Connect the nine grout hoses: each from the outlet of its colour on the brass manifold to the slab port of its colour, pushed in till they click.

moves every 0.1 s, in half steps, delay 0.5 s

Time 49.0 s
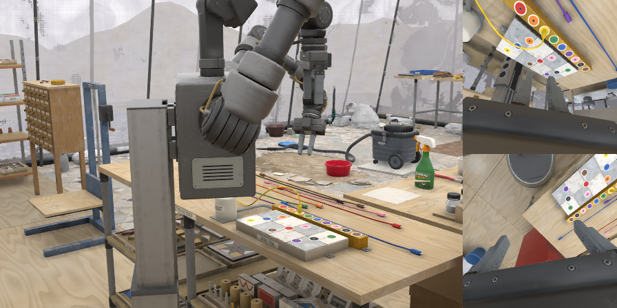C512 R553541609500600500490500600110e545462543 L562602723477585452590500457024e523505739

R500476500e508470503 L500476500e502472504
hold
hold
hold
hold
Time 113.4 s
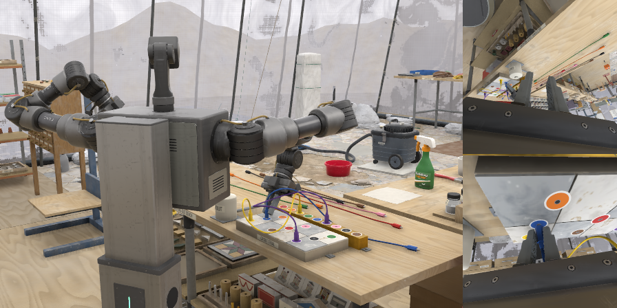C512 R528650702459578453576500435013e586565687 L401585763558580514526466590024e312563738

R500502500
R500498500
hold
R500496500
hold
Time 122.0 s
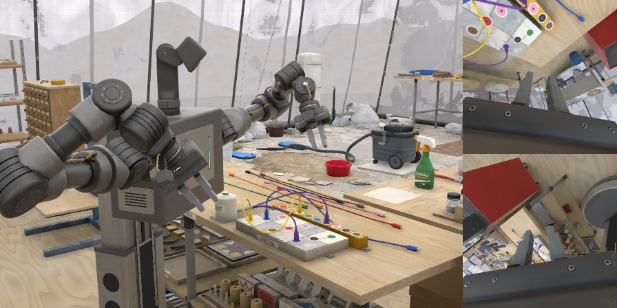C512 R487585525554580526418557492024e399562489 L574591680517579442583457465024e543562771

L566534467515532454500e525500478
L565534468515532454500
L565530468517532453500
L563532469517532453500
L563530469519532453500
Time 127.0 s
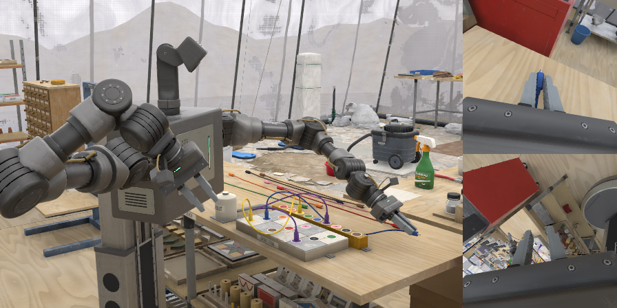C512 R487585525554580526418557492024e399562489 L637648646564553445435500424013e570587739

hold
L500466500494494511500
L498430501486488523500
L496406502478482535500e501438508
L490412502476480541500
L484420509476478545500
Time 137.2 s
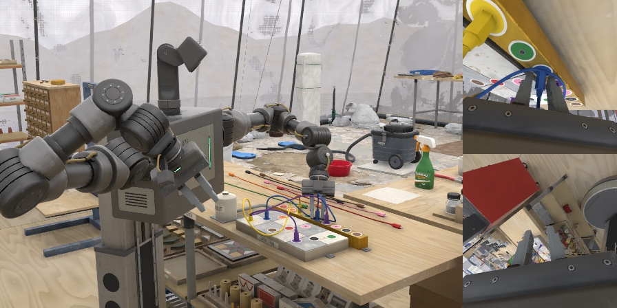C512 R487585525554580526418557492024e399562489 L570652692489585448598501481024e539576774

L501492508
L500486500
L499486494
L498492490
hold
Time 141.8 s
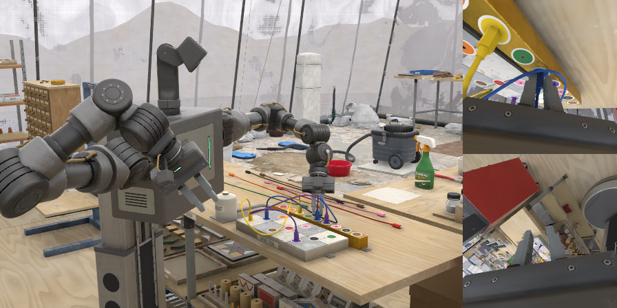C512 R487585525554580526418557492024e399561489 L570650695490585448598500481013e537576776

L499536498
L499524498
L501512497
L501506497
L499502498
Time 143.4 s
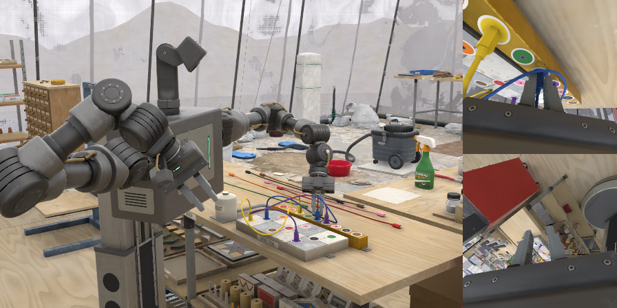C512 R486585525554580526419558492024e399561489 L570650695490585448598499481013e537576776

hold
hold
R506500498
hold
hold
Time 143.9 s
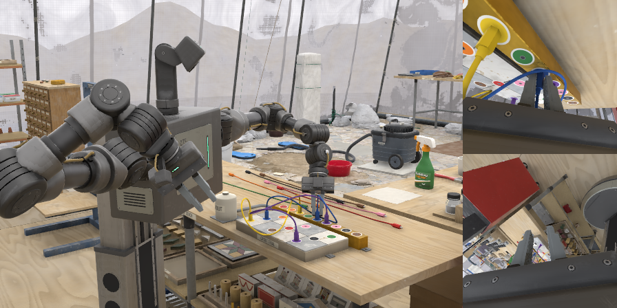C512 R486585525554580526419558492024e399562489 L570650695491585449598499481013e538576776

L499526494503500501500
R511502500 L500516496499500503500
L499508498
L500500500
L500496500
L502494499
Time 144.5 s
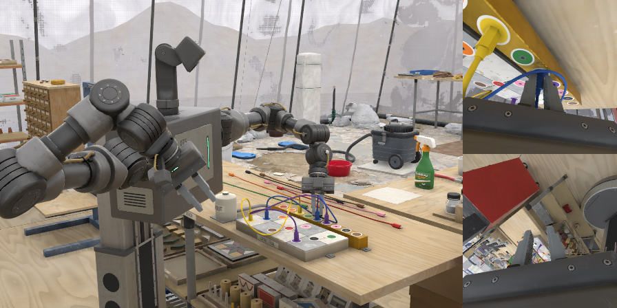C512 R485585525554580526419558492024e399562489 L570650695491585449598499481013e538576775

L502494499500500500500
hold
hold
L500494500499500498511
hold
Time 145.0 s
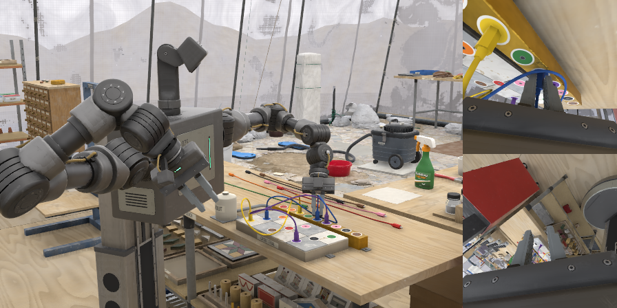C512 R487585525554580526418557492024e399562489 L570650695489585448598500480013e537576776

hold
hold
L500496504
R500500500 L503466523
L509428542
L509396551499502498500
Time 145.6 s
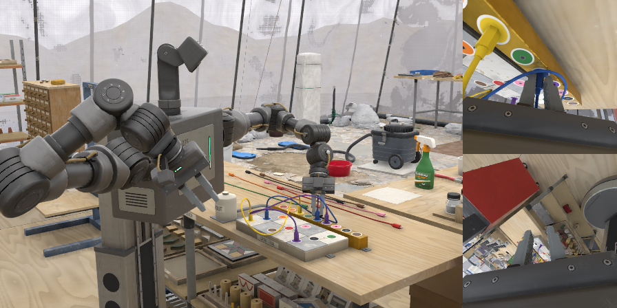C512 R487585525554580526418557492024e399561489 L571650695490585448598500480022e537576776

L507384547498506494500
L501402543496518480500
L496428545495530467500
L490458552494536461500
L487476560494538457500
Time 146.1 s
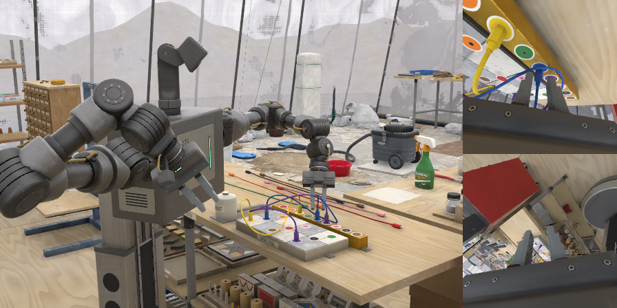C512 R487585525554580526418557492024e399562489 L571643698490585448598500481024e534574778

L485490561494538457500e417490529
L487496560496538456500e414478524
L488496558498538455500e415470519
L489498555500538454500e421480514
L489498555502536454500
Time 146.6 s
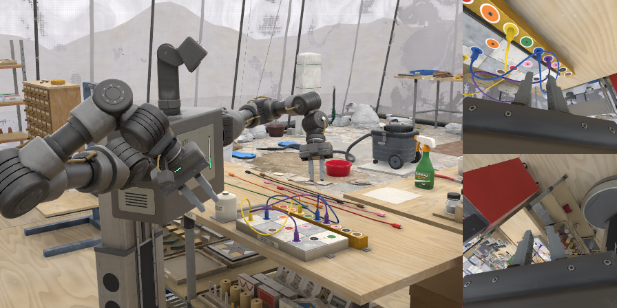C512 R487585525554580526418557492024e399562489 L572622710497584446592481465024e524572783

L489500555502536454500
L488498553503536455500
L490498552504536455500
L492498551506534454500
L489500550507534451500
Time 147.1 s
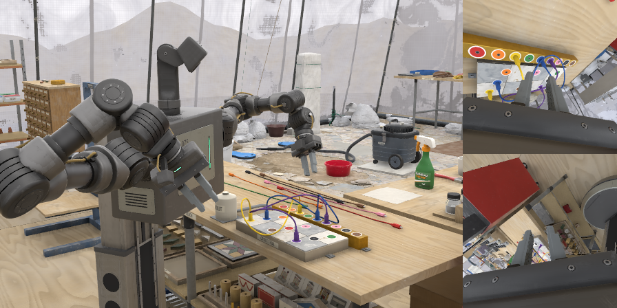C512 R487585525554580526418557492024e399562489 L568620724510581442563450441024e504568789

L489502550508534453500
L489506550510532452500e445508498
L489512550510532452500e452512495
L491518550512532451500e456516495
L490524548513530453500
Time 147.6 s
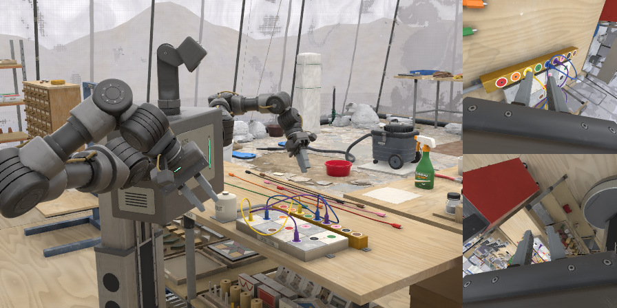C512 R487585525554580526418557492024e399562489 L566620738524575439516435426024e484566790

L491530545514530452500
L491538541516528452500
L493544535516528452500
L494552531518526451500
L495558528518526451500
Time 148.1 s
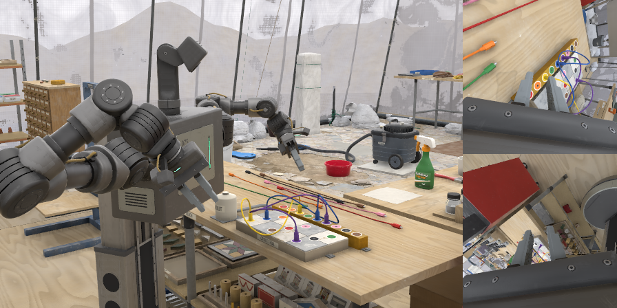C512 R487585525554580526418557492024e399562489 L563623751536568436470444423024e473569789

L496566526520526450500
L496572526518522455500
L495576524513514470500
L494574522507506486500e511538500
L496548515
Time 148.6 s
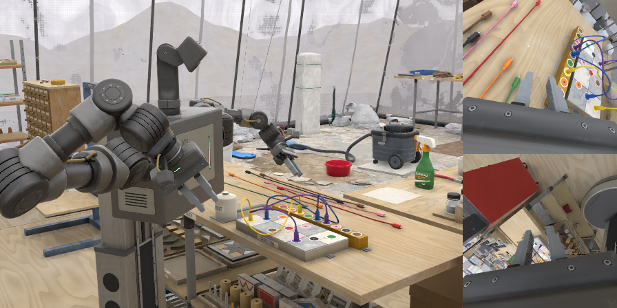C512 R487585525554580526418557492024e399562489 L562631759546561435438470428024e468573788

L499520507502500499500
hold
hold
hold
L514506483
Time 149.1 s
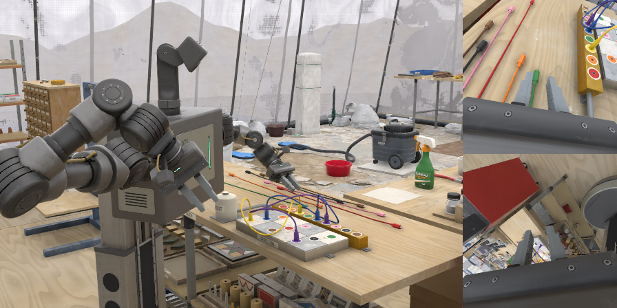C512 R487585525554580526418557492024e399562489 L560650765553553434422499437024e468583788

L530514463
L540530450
L537542454
L523542468
L510532487
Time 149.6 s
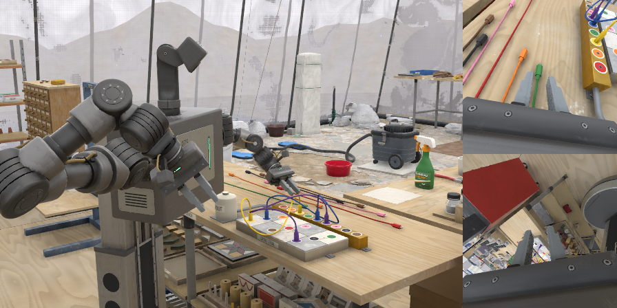C512 R487585525554580526418557492024e399562489 L560651766553553434423500437024e468583788

L500520500
L500510500
L500504500
hold
hold
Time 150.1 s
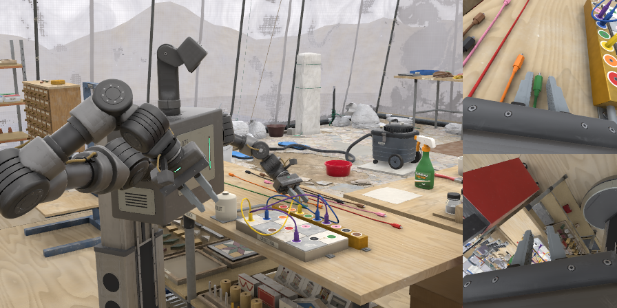C512 R487585525554580526418557492024e399562489 L568659756553553434422500437024e474590788

L500500500500500500476
hold
hold
hold
hold
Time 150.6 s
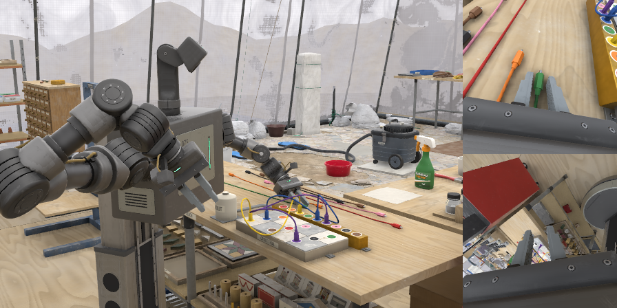C512 R487585525554580526418557492024e399562489 L568661756553553434423500437024e475590788

hold
L500496500
L500482500e493498499
L500464500
L500442500
L497432499
L497448499
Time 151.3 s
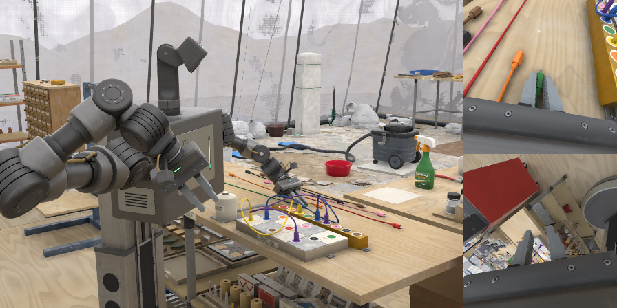C512 R487585525554580526418557492024e399562489 L568661756553553434423500437013e475590788

hold
hold
L503500501
hold
hold
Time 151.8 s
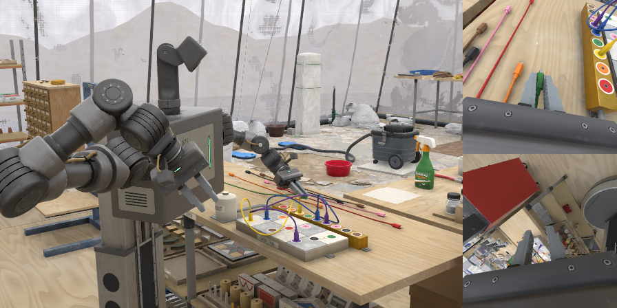C512 R487585525554580526418557492024e399561489 L568649756554554435423500437013e471584788

hold
R500496500 L500496500
R500486500e500488500 L500488500e497492499
R500474500e500474500 L500474500e499478498
R500462500e500460500 L500460500e500464500
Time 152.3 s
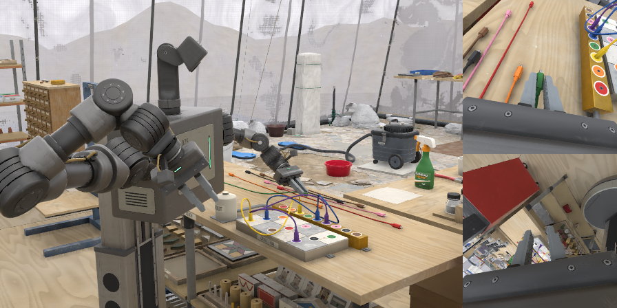C512 R487585525554580526418557492024e399561489 L568649756553553434423500437013e471584788

R500452500e500452500 L500450500e500452500
R500444500e503448501 L500444500e498450501
R500446500e504452500 L500448500e498452501
R500458500e502458499 L500458500e500460500
R500458500e500458500 L500458500e500458500
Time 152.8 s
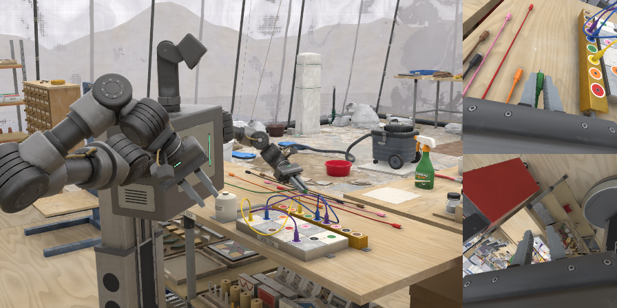C512 R487581525554580526418557492024e399559489 L568645756553553434423500437013e471583788

R500460500e498458501 L500460500e500460500
R500460500e500460500 L498460501e500460500
R500460500e500460500 L500458500e500460500
R500460500e500462500 L500460500e500460500
R500464500e500464500 L500466500e500464500
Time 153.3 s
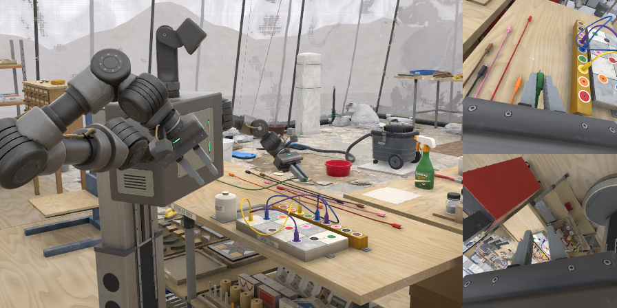C512 R487570525554580526418557492024e400548489 L568633756553553434422500437013e471572788

R500466500e500464500 L500464500e500464500
R500464500e500462500 L500462500e500462500
R500458500e500460500 L500458500e500460500
R500460500e500462500 L500462500e501462497
R500458500e500460500 L500460500e502460499
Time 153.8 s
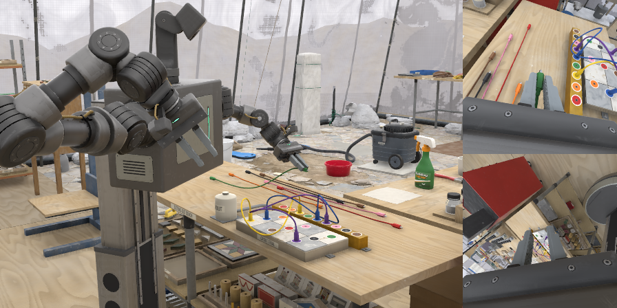C512 R487560525554580526418557492024e400538489 L568623756553553434422500437013e471562788

R500460500e500460500 L500460500e500458500
R500462500e500462500 L500462500e500460500
R499464498e498464501 L499464498e500464500
R499466498e498466501 L500466500e501466497
R500472500e496468500 L500470500e502466499
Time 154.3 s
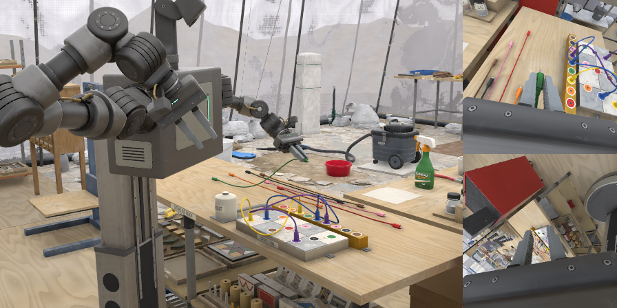C512 R487550525554580526418557492024e400529489 L568614756553553434423500437013e471553788

R500484500e497478499 L500482500e504476498
hold
hold
hold
hold
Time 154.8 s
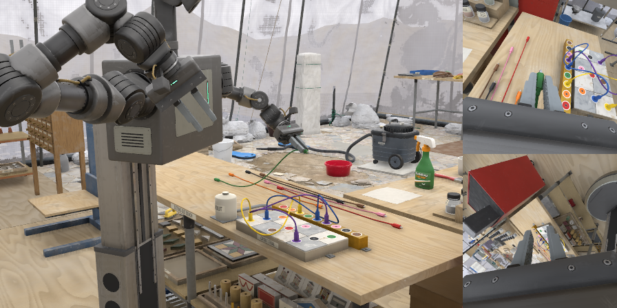C512 R487541525554580526418557492024e400518489 L568605756554553434423500437013e471542788

hold
L500508474497496514500
L501516447496492530500
R500500500 L502520434495486544500
L501520441495484550500
L499518448497482554500
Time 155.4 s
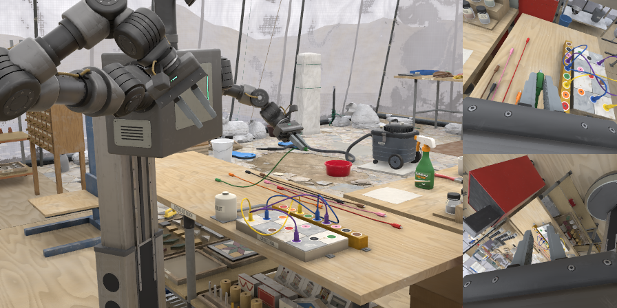C512 R487540525554580526418557492024e399517489 L568604756553553434423500437013e471540788

L497516453498480555500e563486505
L496516456500478555500
L496516456501476554500
L495516459503476553500
L495514459505476552500
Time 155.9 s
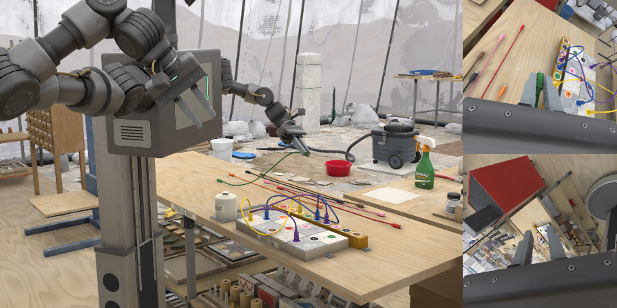C512 R487540525554580526418557492024e399517489 L568608744542565437432476430013e480538789

L497514458507474551500e583494490
L498514460507474551500
L496512460509472551500
L494510461511472550500
L495512459515472550500
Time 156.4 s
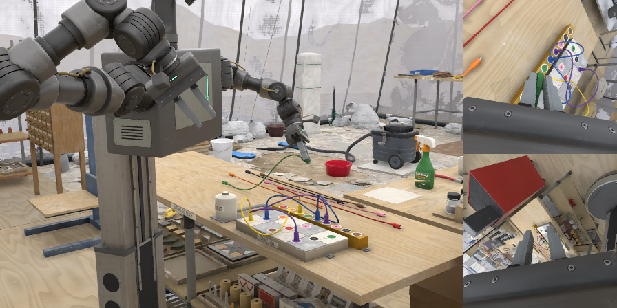C512 R487540525554580526418557492024e399517489 L567612735523579443460454421013e494535790

L495512459517472549500
L497512458519472549500
L497514458518470547500
L497518458520470546500
L495524459523472544500
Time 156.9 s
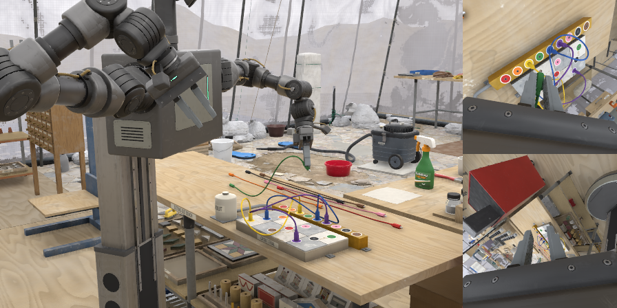C512 R487540525554580526418557492024e399517489 L566615724497588452503452412013e519533785

L494530457525472544500
L496542456524474540500
L500570459516482528500e573520432
L502598464508492514500
L501602478503498503500
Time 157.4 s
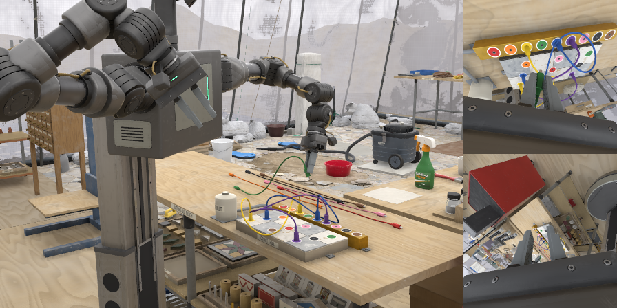C512 R487540525554580526418557492024e399517489 L565619714472588462540475412013e542532773

L499590492
L500554500
L499522503
hold
hold
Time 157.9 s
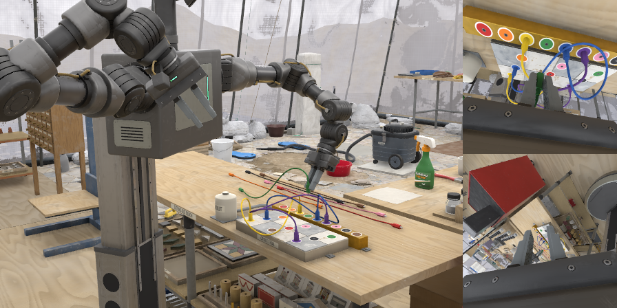C512 R487540525554580526418557492024e399517489 L564632705456584469556499417013e557536759

hold
L500508500501500502500
L500518500
L500520500
L502514499
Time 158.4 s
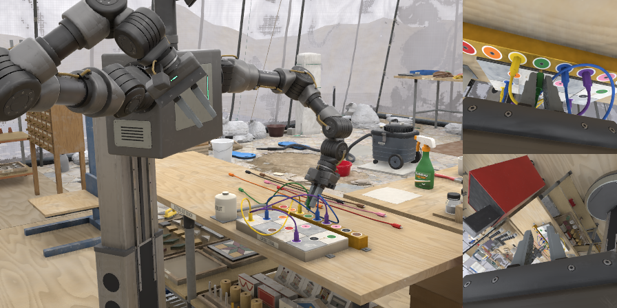C512 R487540525554580526418557492024e399517489 L564645704456585470556499417013e560542755

L500512500
L498516501
L498520501
L500526500
L500532500
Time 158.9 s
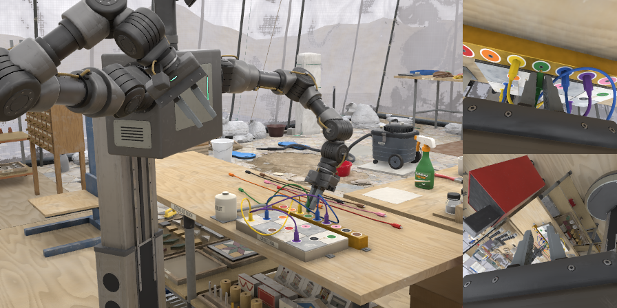C512 R487540525554580526418557492024e399517489 L564647704456584470556500417013e561543753

L500536500
L500536500
L500530500
L500518500
L500508500
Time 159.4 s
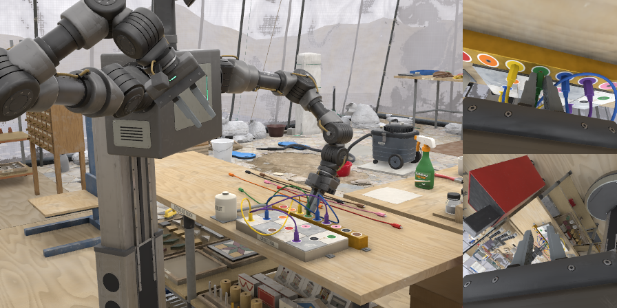C512 R486540525554580526419557492024e399517489 L564649704455584470556500417013e562545752

L500502500
L500496500
hold
hold
L502496499499500498511
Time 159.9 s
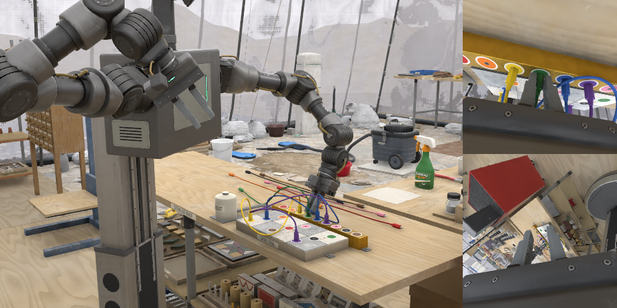C512 R486541525554580526419558492024e399517489 L564651704455584469556500417013e562546751

hold
L502496499500500500500
hold
L501494502
L516464513
